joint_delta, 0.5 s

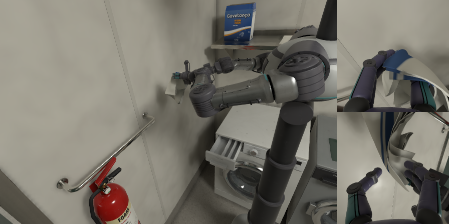R joints 42 39 126 110 -164 -35 -58, 447 -58 1447, 81 53 -24, -57 80 -17, 30, tips 0 -21 96, 8 20 97, -8 21 97. L joints 71 19 95 89 -8 57 -19, 508 0 1473, 96 -22 -17, -26 -94 -24, 0, tips 0 2 95, 8 -2 97, -8 -3 98. Torso joints 811. Camera 38 680 1803, 53 -65 -54, -82 -56 -13

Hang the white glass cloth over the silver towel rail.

R511437502417506521460501t500499500i500500500m500500500 L499500500500499499501500t500472473i500528477m500530476
